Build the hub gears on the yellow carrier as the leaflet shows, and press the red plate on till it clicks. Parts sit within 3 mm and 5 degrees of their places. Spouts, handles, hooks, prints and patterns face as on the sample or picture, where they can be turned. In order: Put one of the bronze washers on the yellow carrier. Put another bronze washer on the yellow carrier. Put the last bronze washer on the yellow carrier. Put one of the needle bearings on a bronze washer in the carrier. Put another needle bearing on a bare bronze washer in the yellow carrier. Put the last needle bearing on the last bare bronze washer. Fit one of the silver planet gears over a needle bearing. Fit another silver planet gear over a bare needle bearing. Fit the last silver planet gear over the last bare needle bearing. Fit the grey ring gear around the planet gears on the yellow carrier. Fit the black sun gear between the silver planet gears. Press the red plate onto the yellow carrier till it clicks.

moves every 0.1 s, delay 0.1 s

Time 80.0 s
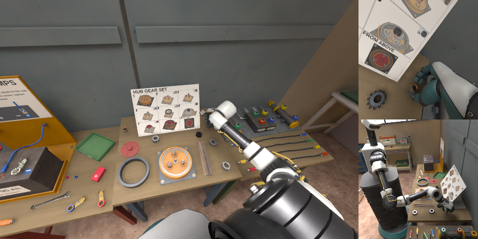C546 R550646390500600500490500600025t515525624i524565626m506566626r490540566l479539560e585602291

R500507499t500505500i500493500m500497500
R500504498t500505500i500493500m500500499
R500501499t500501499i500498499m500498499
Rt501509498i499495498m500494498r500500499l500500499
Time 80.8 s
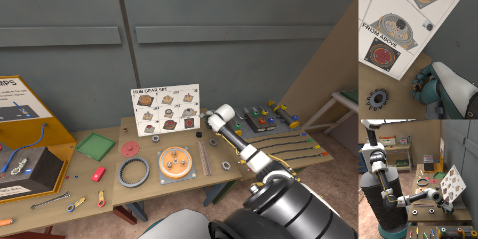C546 R550650390500600500490500600014t515529624i524557625m506560625r490540564l479539558e583604291

R500496498t501523492i498489496
R500492498r500500497
R500485499r500501497l500500498
R499479499t500516495i499492497m499492496l500500498
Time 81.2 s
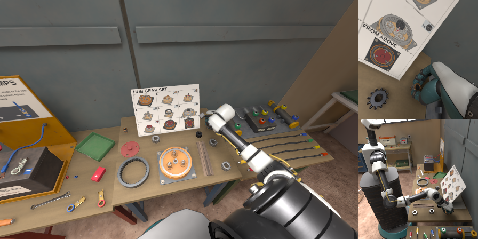C546 R550649390500600500490500600014t516530624i523557625m507560625r490540560l479539555e583603290

R499477499r500501498l500501498
R499480499r500501498
R499487499i499493497m500491497l500501499
hold
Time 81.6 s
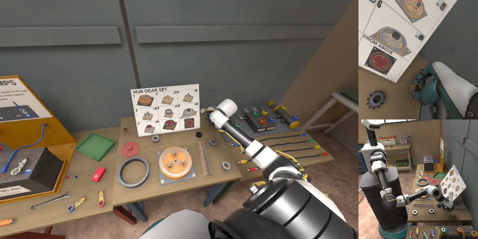C546 R550642390500600500490500600014t516530624i524557625m506560625r490541557l479540552e587599292

Rr499501499l500501499
R500498499
hold
R499493499t500517495i498492497m499490495r500501499l500501500
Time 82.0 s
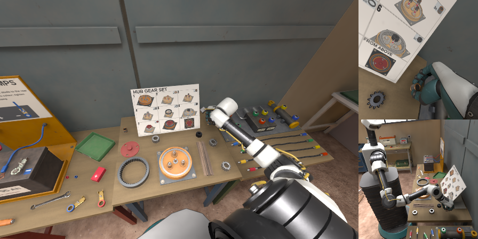C546 R550641390500600500490500600014t516530624i524557625m507561626r490542556l479541551e588598292

R498485499
R493475497t500518494m499489495
R484468493500501500500t500519494i498491497r500501500
R475468490500502500500
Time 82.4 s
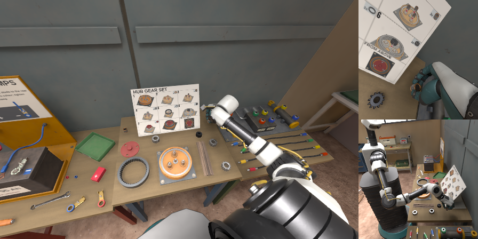C546 R549636390500600500490500600014t516530624i524557625m506560625r490543556l478542551e589595294

R467473487500502500500t501520494
R466482487
R472489489500501500500t502522492i497490496m500488494
R483494493500501500500
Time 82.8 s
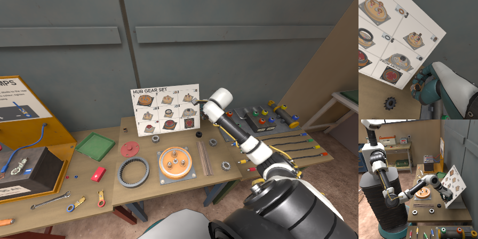C546 R537625385500600500493500600014t515530624i525556625m506560625r490543556l478542551e582601296

R492496497
hold
R500498499
hold
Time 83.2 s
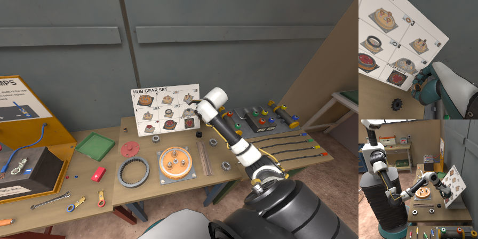C546 R533624384500600500494500600014t515530624i524557625m507561625r490543556l478542551e576606296

hold
B500506496
B501517489
B501529481
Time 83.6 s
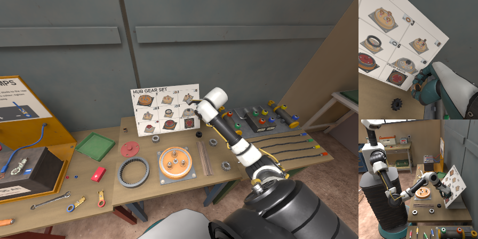C546 R533624384500600500494500600014t515530624i524557625m507561625r490543556l478542551e575605296

B502540473
B503550467
B504557462
B504563459
